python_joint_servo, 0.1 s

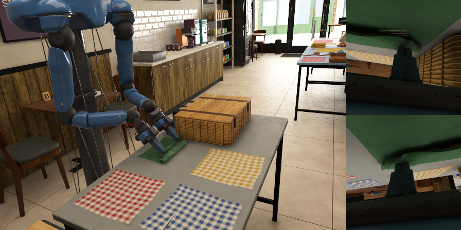R joints -36 -14 103 -30 -55 46, 449 -60 841, 70 0 -72, 0 100 0, 2. L joints -30 -18 107 -26 -52 40, 442 95 844, 70 0 -72, 0 100 0, 2. Torso joints 740. Base. Camera 1115 -1030 1451, -49 80 -34, 87 49 -7
right.servo_j([-0.631, -0.250, 1.804, -0.528, -0.958, 0.811])
right.gripper.move(0.002)
left.servo_j([-0.526, -0.319, 1.871, -0.458, -0.903, 0.690])
left.gripper.move(0.002)
torso.move(0.740)
base.move(0.000, 0.000, 0.000)

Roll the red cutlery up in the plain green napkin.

right.servo_j([-0.650, -0.279, 1.821, -0.593, -0.923, 0.867])
right.gripper.move(0.000)
left.servo_j([-0.547, -0.348, 1.881, -0.530, -0.856, 0.755])
left.gripper.move(0.000)
